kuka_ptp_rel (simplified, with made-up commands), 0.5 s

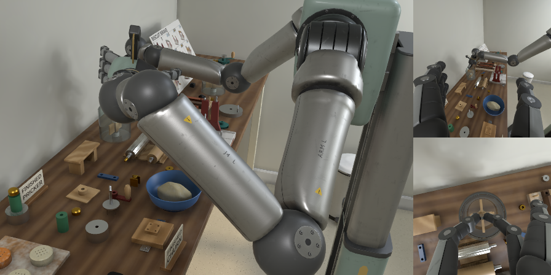R joints 39 5 3 62 8 -75 86, 774 -335 166, 44 -11 -89, -16 -99 5, 5, tips 0 -12 145, 23 90 139, 0 10 147, -23 93 137. L joints -2 54 30 125 -65 38 148, 438 225 504, 29 -95 -13, -95 -27 -11, 126, tips 0 76 145, 23 -74 147, 0 -74 147, -23 -74 147. Torso joints 926. Base. Camera 114 1001 792, 19 -86 -47, -97 -25 6

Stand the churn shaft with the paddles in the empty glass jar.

R: PTP_REL {A1 -0.06, A2 -0.02, A3 -0.06, A4 0.12, A5 0.04, A6 -0.04, A7 0.02}
R: GRIP(14.2)
R: SET_thumb({thumb_x 0.0, thumb_y -7.0, thumb_z 0.2})
R: SET_index({index_x 0.0, index_y 2.0, index_z -1.7})
R: SET_middle({middle_x 0.0, middle_y 7.1, middle_z 0.4})
L: PTP_REL {A1 -0.09, A2 -0.04, A3 0.15, A4 0.06, A5 -0.05, A6 0.05, A7 0.01}
